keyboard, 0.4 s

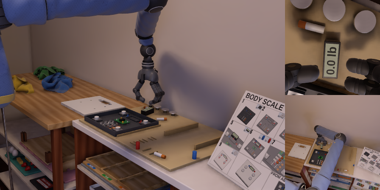R 36 516 1790, 2 100 -1, 81 -2 -58, 36, tips 0 -30 159, 15 28 160, -15 29 160. Base. Camera 588, 0 26 97, 100 -2 0

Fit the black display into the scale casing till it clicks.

> d1 f17 w2 x1
